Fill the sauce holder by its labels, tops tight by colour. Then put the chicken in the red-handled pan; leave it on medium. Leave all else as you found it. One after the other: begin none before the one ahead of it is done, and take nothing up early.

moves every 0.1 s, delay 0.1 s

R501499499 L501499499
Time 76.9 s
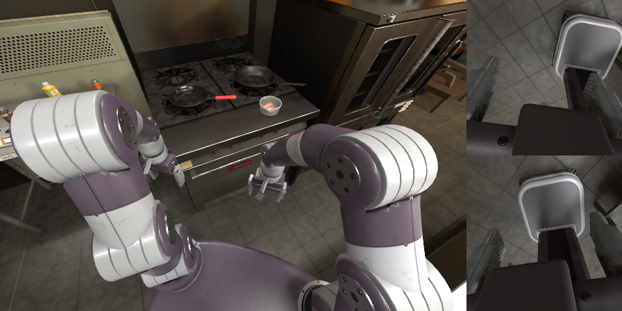C551 R529654325500600500596500473094e544547279 L443640333499600500596501472094e460538283 E516550

R501497499 L501497499
R500492499e500493500 L500492499e500493500
R500485499e500485501 L500485499e500485501
R501480499e500480500 L501479499e500480500
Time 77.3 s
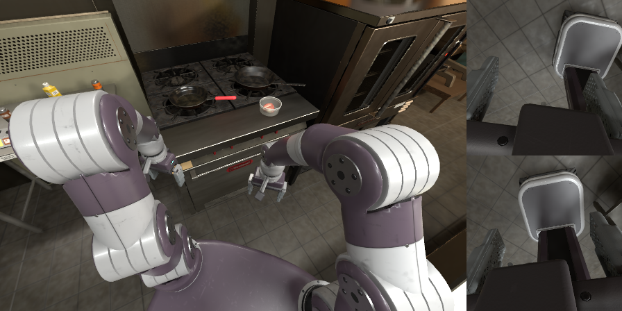C551 R529654325500600500596500473094e544548279 L443639333500600500596501472094e460539282 E516550

R501475499e501478497 L501474499e501479497
R501475499e501478497 L501475499e501479497
R500478499e500479499 L500478499e500480499
R500480499e500480500 L500480499e500480500
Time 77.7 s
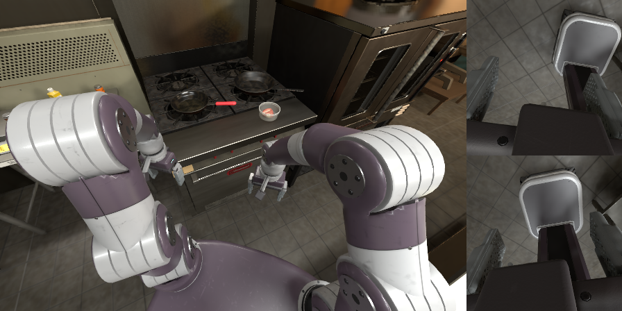C551 R529652325500600500596500472094e544546278 L443638333499600500596501472094e460537282 E516550

R500480499e500480500 L501480499e500480500
R501481499e500480501 L501480499e500480501
R501480499e500480500 L501479499e500479500
R501479499e500480500 L501479499e500480500
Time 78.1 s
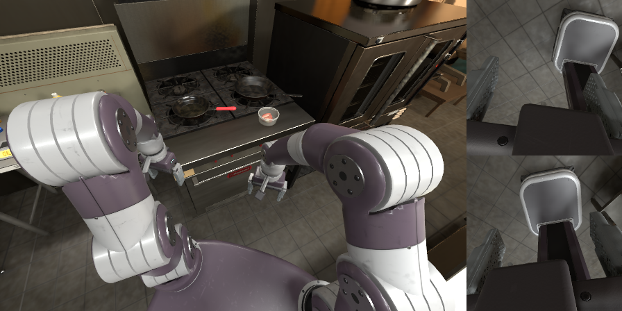C551 R529653325500600500596500473094e544547278 L443638333500600500596501472094e460538281 E516550

R501479499e500480500 L500480499e500480500
R500481499e500481501 L500480499e500480501
R500483499e499481502 L501483499e499480502
R501488499e499484504 L501488499e499483504
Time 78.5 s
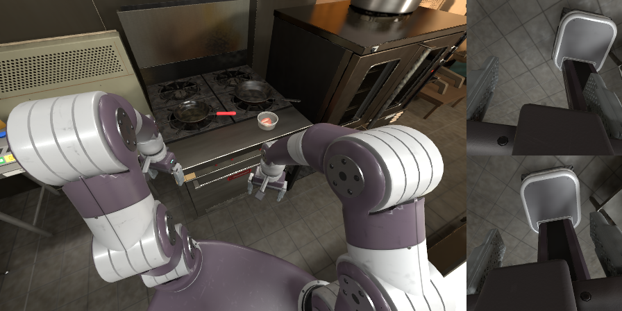C551 R529653325500600500596500473094e544546279 L443639333500600500596501472094e460537282 E516550

R501494499
hold
hold
hold
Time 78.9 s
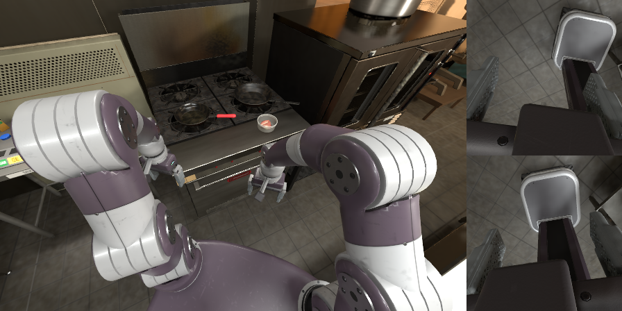C551 R529654325500600499596500473094e544547279 L443640333500600500596500472094e460538283 E516550

hold
R508499498 L494498498500499500500
R518499497500501500500 L485499497500497500500
R533499495500502500500 L473502495500495500500
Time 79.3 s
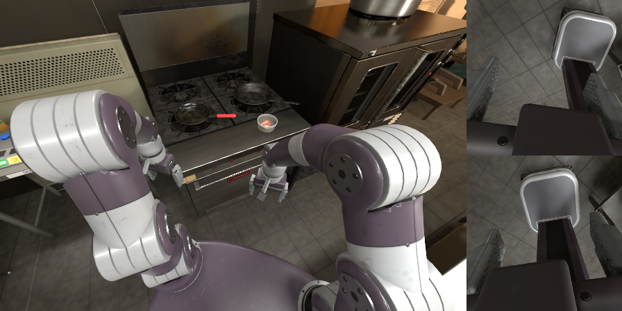C551 R534654324500600500596500472094e546546279 L438640332500600500597500475094e459538283 E516550

R546499492500502500500 L463505493500494500500
R553500491500503500500 L459510488500492500500
R556500490500503499500 L459515484500492501500
R556499489500503499500 L463521479500492501500
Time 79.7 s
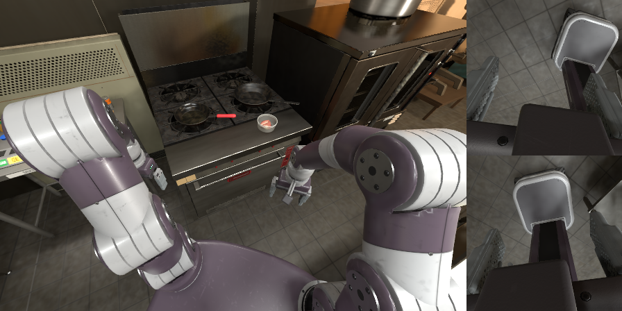C551 R557654321499600500595501468094e555545276 L420646327501600500599499486094e451540287 E516550

R555500486500503499500 L467526476500492501500
R553501483500503499500 L472529473500493502500
R550501481500503498500 L478529473500494502500
R548501478500503498500 L486522478500496501500
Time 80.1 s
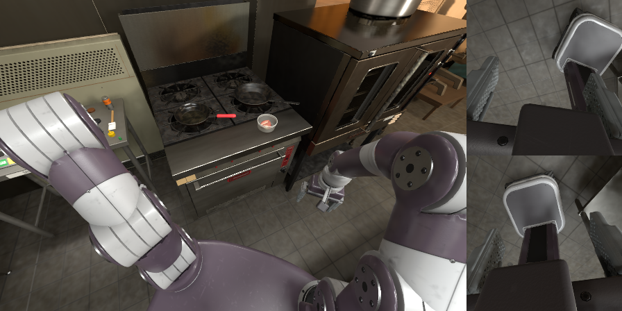C551 R577655315499600500593501464094e565544273 L410657317501600501600499496094e441544290 E516550

R545501475500503499500 L492514486499498501500
R543502472500503499500 L496507493499499501500
R541503470499503499500 L499501497
R538503467499503499500
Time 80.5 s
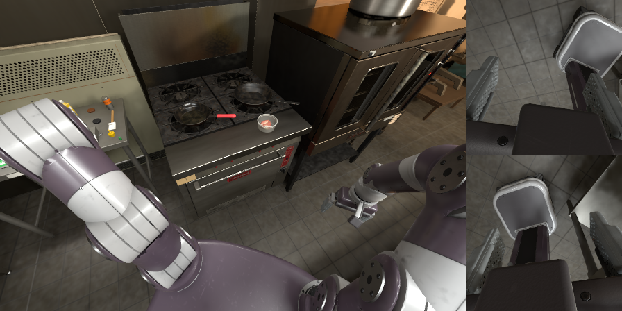C551 R596656304499600501591502460094e573544268 L407661313500600500600500498094e438546290 E516550

R535503463499503498500
R533503460499503498500
R530504457499503499500
R527505455500503499500
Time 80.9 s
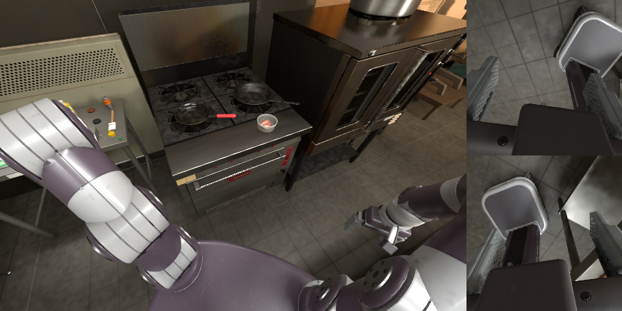C551 R610658287499600501590501455094e579544261 L407661313500600500600500498094e438546290 E516550

R526505452499503499500
R523505449499503499500
R521505447499504499500
R519505448
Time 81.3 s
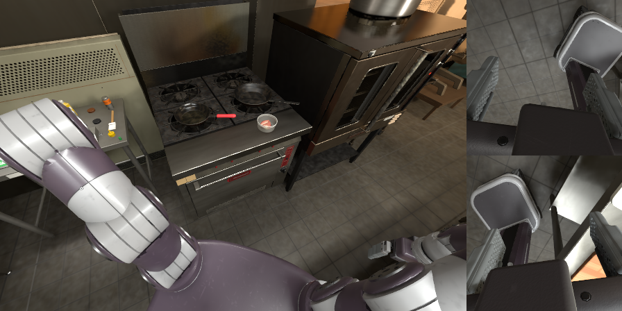C551 R621660266500600502587501451094e585545252 L407661313500600500600500498094e437546290 E516550

R516505452499503500500
R512504464
R508502477498501499500
R504501489
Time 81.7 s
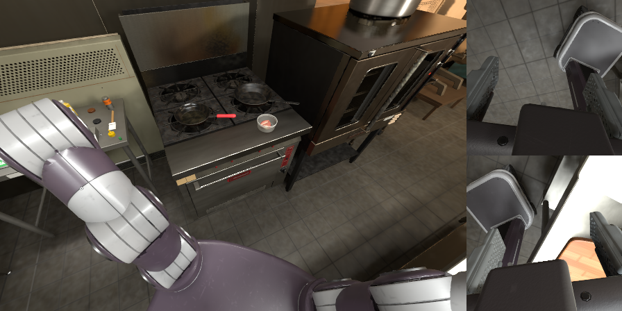C551 R626662250500600501586501448094e589546246 L407661313500600500600500498094e437546291 E516550

hold
hold
hold
R500499500
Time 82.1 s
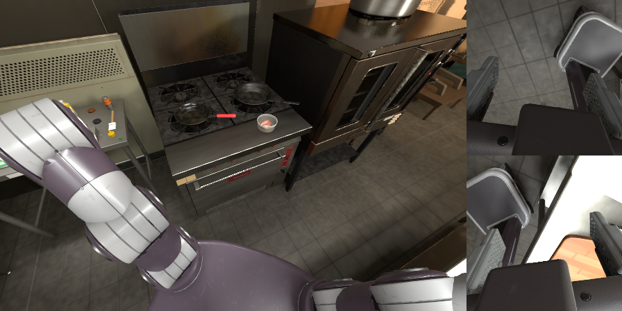C551 R627662249500600500586500448094e589546245 L407661313500600500600500498094e438546290 E516550

B501504502
B502511504
B503519507
B505526510
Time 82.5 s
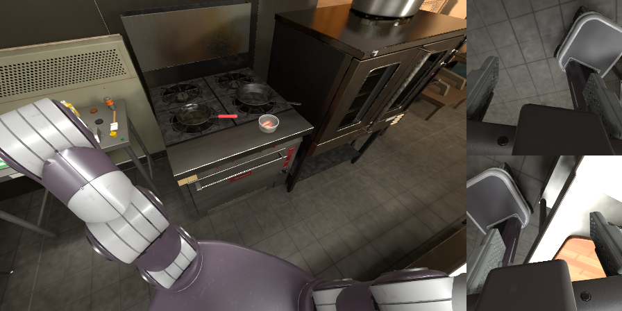C551 R626662250500600500586500448094e589546245 L407661314500600500600500498094e437546291 E516550

B507534513
B508541516
B508547519
B509552521
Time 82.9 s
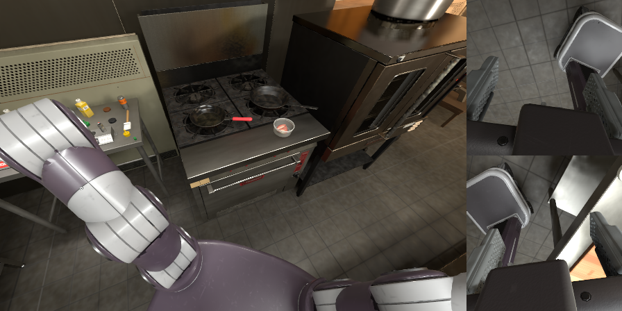C551 R626662249500600500586500448094e588546245 L407661313500600500600500498094e437546290 E516550

B510556522
B511561523
B511564525
B511566526
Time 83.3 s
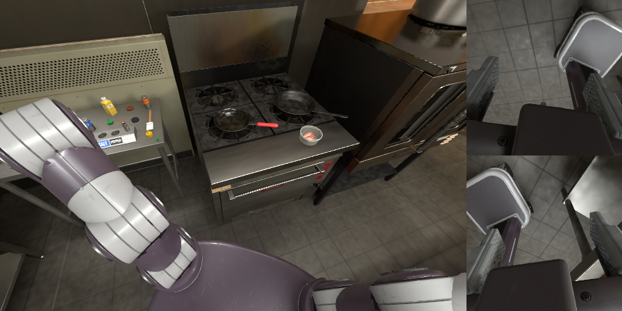C551 R626662249500600500586500448094e592546243 L407661313500600500600500498094e441546289 E516550

B511568527
B512569527
B512569527
B512568526
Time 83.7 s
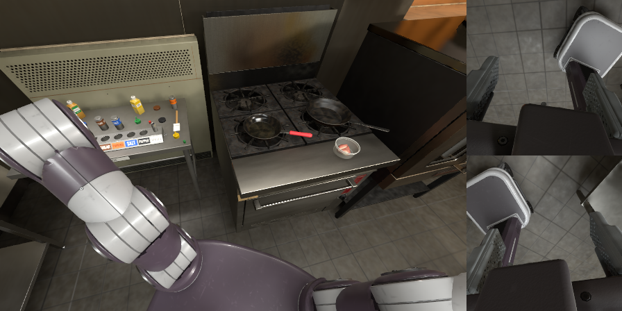C551 R627662249500600500586500448094e589546245 L407661313500600500600500498094e437546290 E516550

B511565526
B511562525
B510559523
B509555521
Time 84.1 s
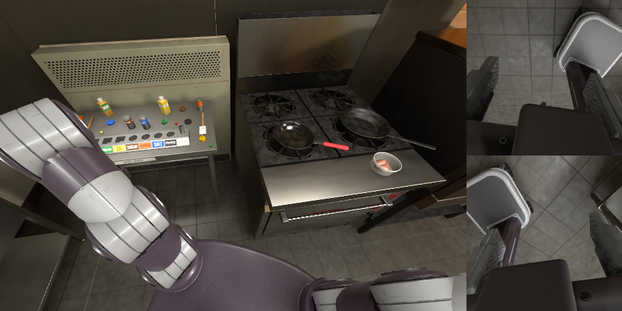C551 R627662249500600500586500448094e589546245 L408661313500600500600500498094e438546290 E516550

L501499499 B509549519
B508543517
B507536514
B505530512
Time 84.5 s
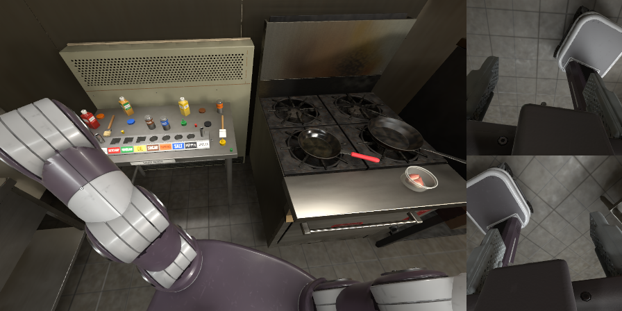C551 R627662249500600500586500448094e592546244 L408661313500600500600500498094e440546289 E516550

B504522509
B503515506
hold
B502504501
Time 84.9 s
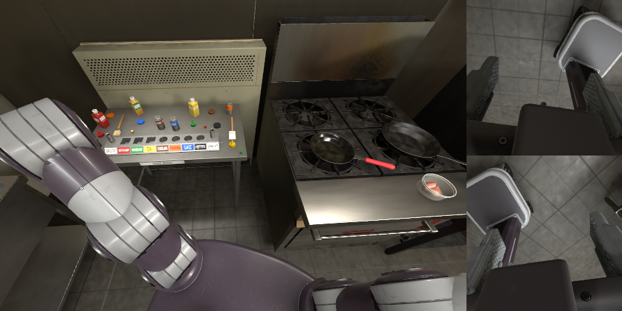C551 R627662249500600500586500448094e590546245 L408661313500600500600500498094e439546290 E516550

B505507503
B509514507
B513521510
B517528512
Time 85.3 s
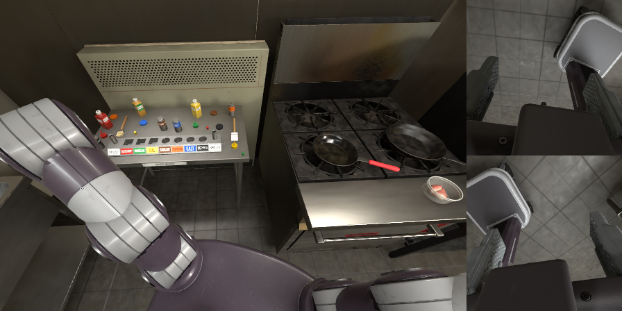C551 R626662250500600500586500448094e587546247 L407661314500600500600500498094e436546292 E516550

B520534515
B524539518
B527544520
B529548522
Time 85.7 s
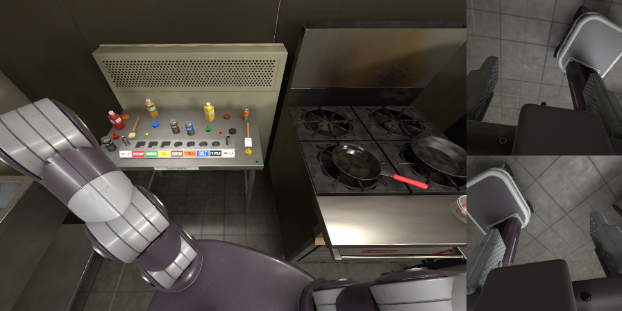C551 R626662250500600500586500448094e590546243 L407661314500600500600500498094e439546289 E516550

B531552524
B533555525
B535557526
B536559527
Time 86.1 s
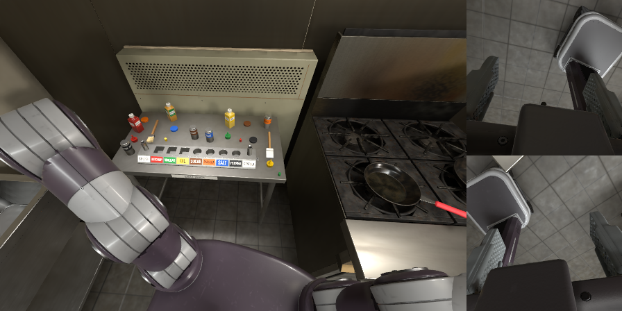C551 R627662249500600500586500448094e591546242 L407661313500600500600500498094e440546288 E516550

B536560527
B536559527
B535558526
B534557526
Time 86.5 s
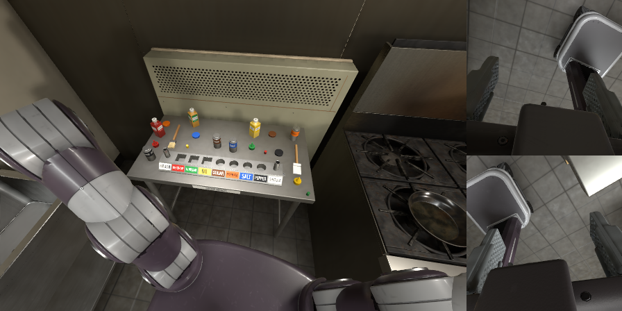C551 R627662249500600500586500448094e591546241 L407661313500600500600500498094e440546288 E516550

B533555525
B531551523
B528547521
B526543519
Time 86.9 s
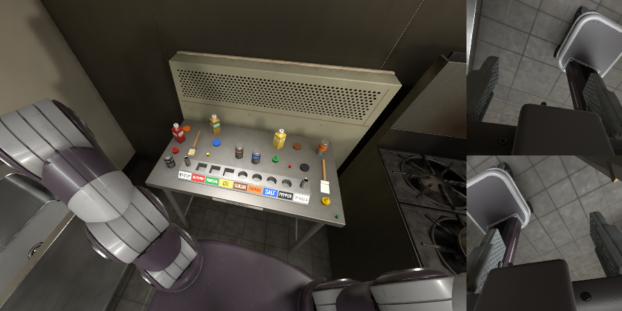C551 R627662249500600500586500448094e591546242 L408661313500600500600500498094e440546288 E516550

B523538517
B520532515
B516525512
B512519509
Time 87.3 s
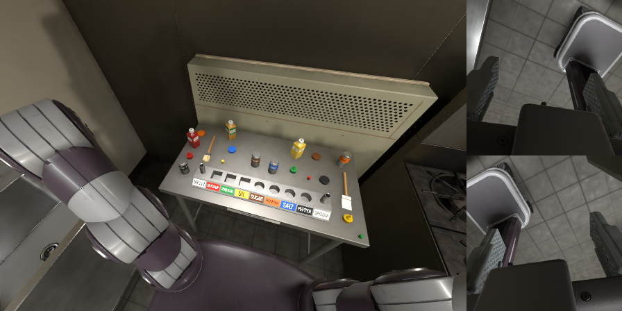C551 R627662249500600500586500448094e591546243 L408662313500600500600500498094e439546289 E516550

B508513506
B504506503
hold
hold
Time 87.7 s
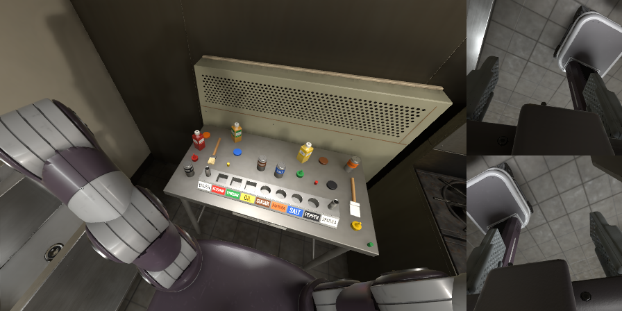C551 R627662249500600500586500448094e590546245 L408661313500600500600500498094e438546290 E516550

hold
hold
hold
E496502
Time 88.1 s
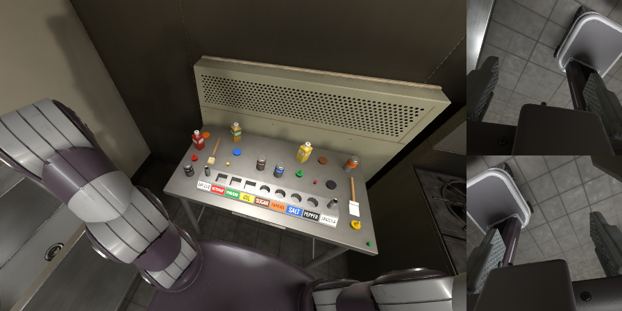C551 R627662249500600500586500448094e589546245 L407661313500600500600500498094e438546290 E516550

E478513
E454529
E438539
E442536
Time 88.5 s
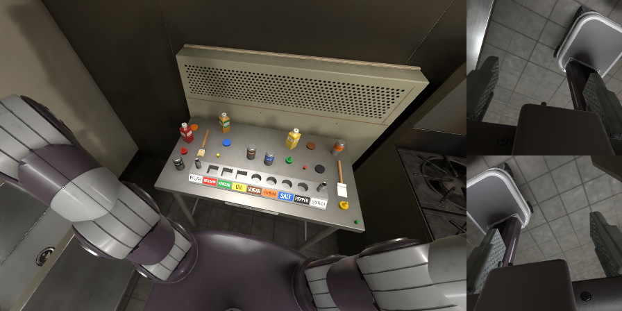C557 R622660270500600500593500462094e585544260 L395659299500600500599500513094e428544281 E507556

hold
hold
hold
hold
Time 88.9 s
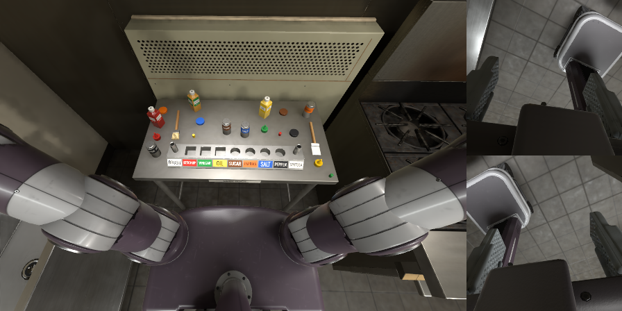C561 R615658286500600500597500474094e580542272 L387657286500600500597500526094e422542272 E500560

hold
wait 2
B502500500
B511500500
B526500500
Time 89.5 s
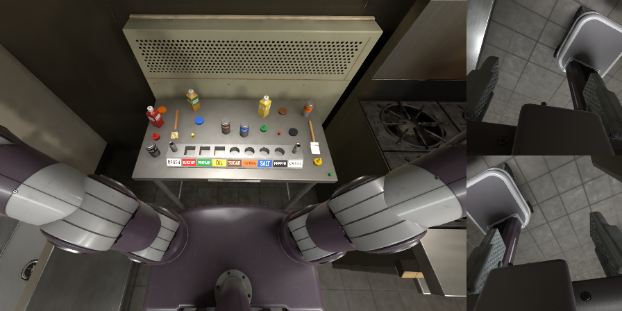C561 R615658287500600501597500474094e580542273 L387657287500600501597500526094e422542273 E500560

B540500500
B550501500
B556501499
B557501499
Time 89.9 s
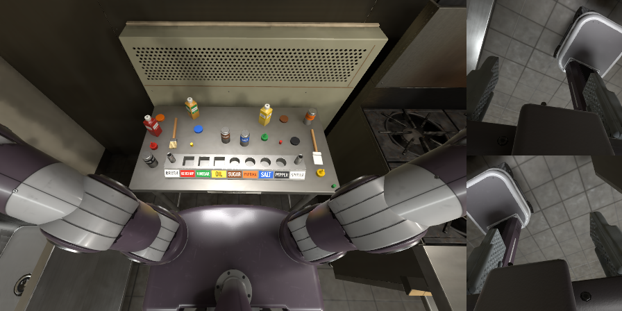C561 R615658287500600500597500475094e580542272 L387657286500600500597500526094e422542272 E500560

B552500500
B544500500
B533500500
B519501500
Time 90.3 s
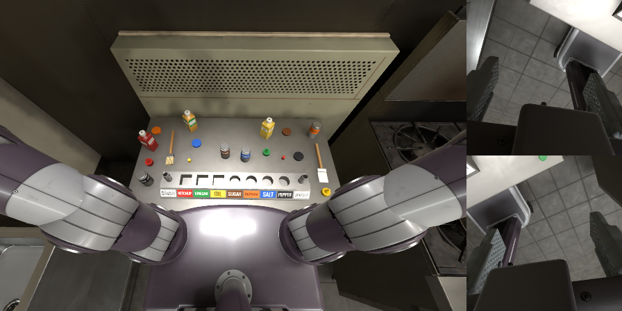C561 R615658285500600500597500475094e580542270 L387657285500600499597500526094e422542270 E500560

hold
hold
hold
hold
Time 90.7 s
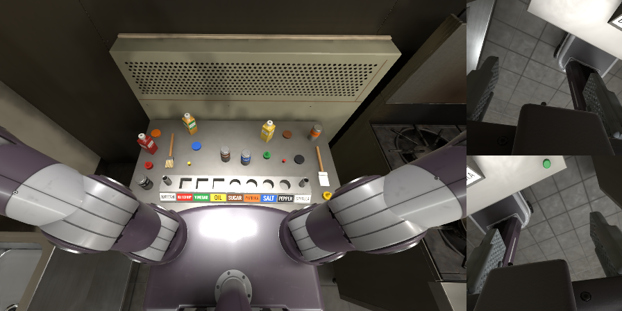C561 R615658286500600500597500474094e580542273 L387657286500600500597500526094e423542273 E500560

hold
hold
hold
hold
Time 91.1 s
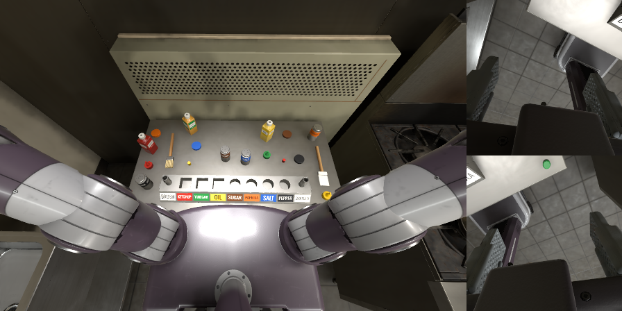C561 R615658286500600500597500474094e580542271 L387657286500600500597500526094e422542272 E500560

hold
L502504505500500500476
L504511512
L508520523500501500500
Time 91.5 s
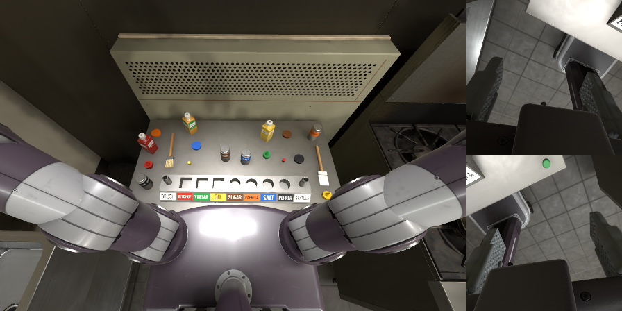C561 R615658286500600500597500475094e580542272 L388660288500600500597500526070e421544275 E500560

L511527533500502500500
L513531540500502500500
L514531542501502500500
L515527543501502500500
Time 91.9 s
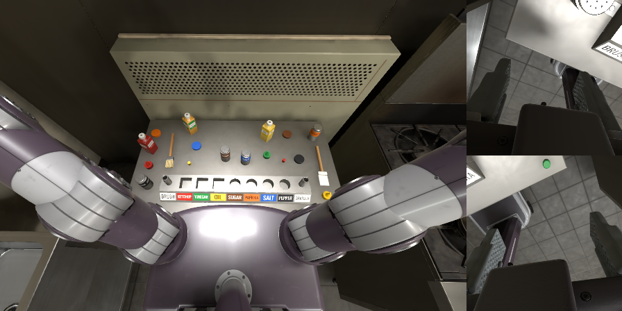C561 R615658286500600500597500474094e580542272 L393673305500600499597500523070e416553288 E500560

L515522540501502500500
L511513531
L507506520501501500500
L503501510
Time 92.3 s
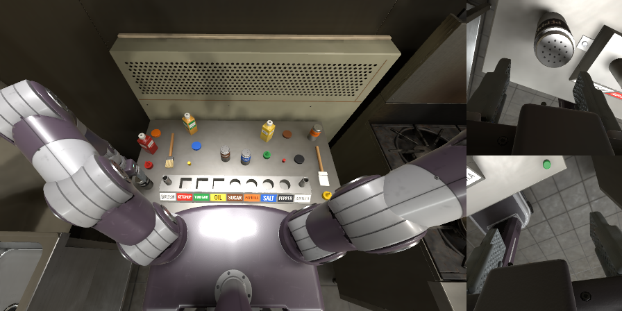C561 R615658286500600500597500474094e580542271 L398680319500600499598500521070e417559299 E500560

hold
hold
hold
hold
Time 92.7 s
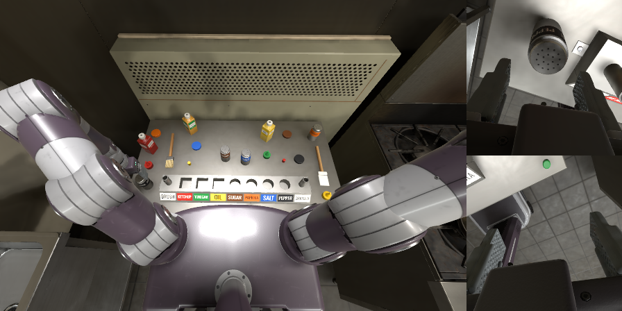C561 R615658286500600500597500474094e580542271 L398680319500600500598500521070e417559299 E500560

hold
hold
L500499499
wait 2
L500508502
L501518505
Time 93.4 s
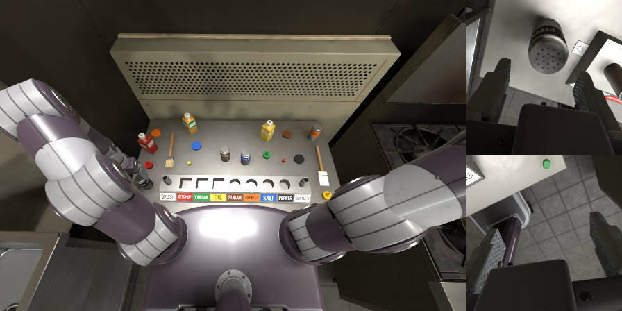C561 R615658286500600500597500474094e580542272 L398681320500600500598500521070e417560300 E500560

L500525506501500501500
L500528505
L500524502
L500515501500500500460
